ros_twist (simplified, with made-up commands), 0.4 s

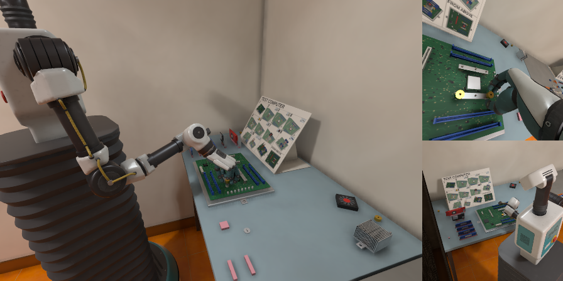R 420 -369 57, 1 -3 -100, 59 -81 3, 22, tips 15 28 124, 24 65 125, 7 65 126, -10 40 63, -22 40 55. Base. Camera -21 -825 510, 58 71 -41, 76 -65 -6

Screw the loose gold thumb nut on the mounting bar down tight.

twist: {linear: {x: -0.002, y: -0.002, z: 0.002}, angular: {x: -0.02, y: -0.01, z: 1.84}}
gripper: {position: 0.021}
thumb: {thumb_x: 0.000, thumb_y: 0.003, thumb_z: 0.000}
index: {index_x: 0.000, index_y: -0.003, index_z: 0.000}
middle: {middle_x: 0.000, middle_y: 0.000, middle_z: 0.000}
ring: {ring_x: 0.000, ring_y: 0.000, ring_z: 0.006}
little: {little_x: -0.001, little_y: 0.002, little_z: 0.003}
cmd_vel: {linear: {x: 0.000, y: 0.000}, angular: {z: 0.000}}
